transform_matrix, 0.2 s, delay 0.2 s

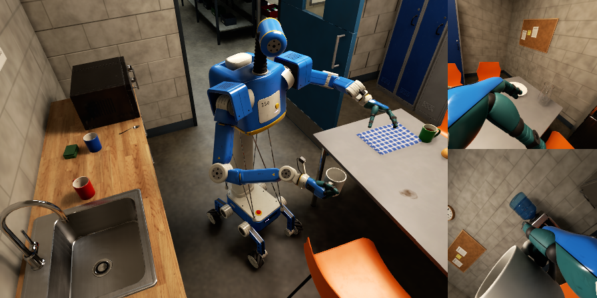R 661 -130 1100, 62 78 -2, 79 -62 -1, 0, tips 56 99 78, 22 46 56, 5 45 53. L 568 321 1133, 60 -54 -59, -67 -74 0, 96, tips 15 12 123, 21 -106 124, 4 -106 125. Base. Camera 1025 -951 2034, -62 44 -65, 63 78 -7
right matrix: 0.016 0.785 0.619 0.661 0.010 -0.619 0.785 -0.130 1.000 -0.006 -0.018 1.100; gripper: 0.000; thumb: 0.056 0.099 0.078; index: 0.022 0.046 0.056; middle: 0.005 0.045 0.053
left matrix: 0.439 -0.672 0.597 0.568 -0.394 -0.741 -0.544 0.321 0.808 0.004 -0.590 1.133; gripper: 0.096; thumb: 0.015 0.012 0.123; index: 0.021 -0.106 0.124; middle: 0.004 -0.106 0.125
base: 0.000 0.000 0.000

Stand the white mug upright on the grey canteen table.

right matrix: 0.019 0.785 0.619 0.659 0.010 -0.619 0.785 -0.130 1.000 -0.009 -0.019 1.102; thumb: 0.055 0.100 0.078; index: 0.023 0.048 0.055; middle: 0.005 0.047 0.052
left matrix: 0.438 -0.671 0.598 0.566 -0.393 -0.741 -0.544 0.321 0.808 0.003 -0.589 1.134
base: -0.002 0.025 0.250
